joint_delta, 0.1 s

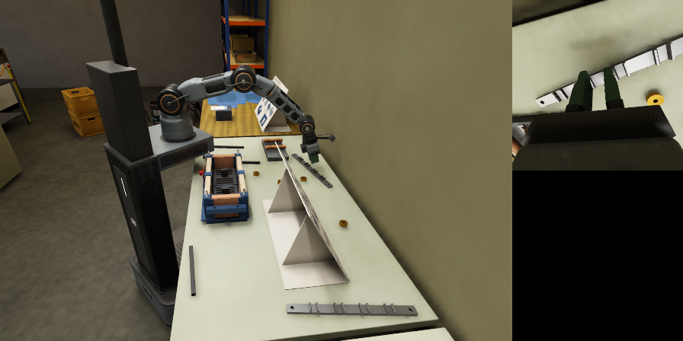R joints 45 67 65 8 32 -12, 517 -439 61, 26 -16 -95, -63 -78 -4, 20. Torso joints 579. Base. Camera -512 -1057 682, 61 60 -51, 71 -71 2

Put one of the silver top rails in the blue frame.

R498501484478536615526 B500500500
